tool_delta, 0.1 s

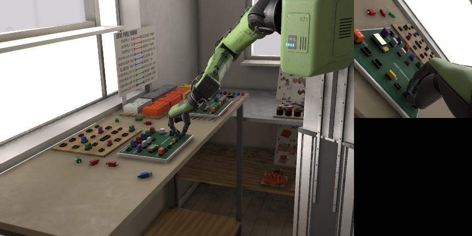R -10 504 1425, 0 97 23, -97 -6 25, 5, tips 15 35 124, 23 56 125, 6 54 125, -10 43 56. Base. Camera 545, -1 30 95, 100 4 0

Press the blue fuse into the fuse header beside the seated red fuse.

R495511485496494500509t500494500i500507500m499508500r500499502 B500500500
